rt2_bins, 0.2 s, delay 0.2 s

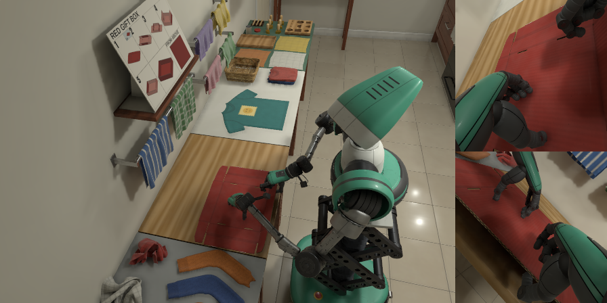R 381 -48 28, 28 8 -96, 91 30 29, 27, tips 16 18 106, 16 76 108, 6 44 74, -10 40 66, -21 39 60. L 495 74 17, 1 0 -100, -51 86 -1, 70, tips 13 -5 124, 20 -91 125, 3 -90 124, -12 -92 122, -28 -93 108. Base. Camera 262 1020 1303, 21 -70 -68, -97 -23 -6

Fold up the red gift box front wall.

0 131 127 129 127 132 128 188 128 128 128 128 128 128 128 128 128 128 128 128 128 128 128 128 128 128 128 128 128 68 128 128 128 128 128 128 128 128 128 128 128 128 128 128 128 128 128 128
